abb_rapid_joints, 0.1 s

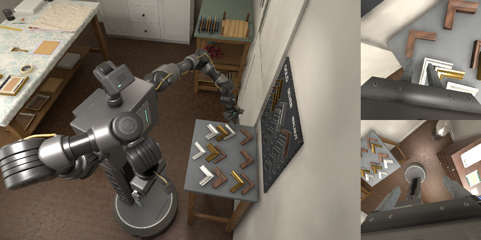R joints 163 25 -125 107 -77 61 158, 393 -233 1476, 0 0 -100, 0 -100 0, 110. L joints 37 78 -66 96 -36 -12 67, 469 556 946, 44 -6 -90, -45 -88 -16, 32. Torso joints 900. Base. Camera 622 -438 2198, -31 53 -79, 87 49 -1
T_ROB_R: MoveAbsJ [163.2,24.8,-125.3,107.4,-77.1,61.3,158.1], vmax, fine, tool0;
T_ROB_R: g_MoveTo 110.0;
T_ROB_L: MoveAbsJ [37.2,78.4,-65.6,95.7,-36.4,-12.4,67.4], vmax, fine, tool0;
T_ROB_L: g_MoveTo 31.9;
Set_torso [900.0];
Set_base [0.0,0.0,0.0];

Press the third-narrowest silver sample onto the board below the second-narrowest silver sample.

T_ROB_R: MoveAbsJ [163.2,24.9,-125.3,107.4,-77.2,61.2,158.1], vmax, fine, tool0;
T_ROB_L: MoveAbsJ [42.8,72.9,-70.3,87.1,-46.9,-7.1,68.3], vmax, fine, tool0;
T_ROB_L: g_MoveTo 32.4;
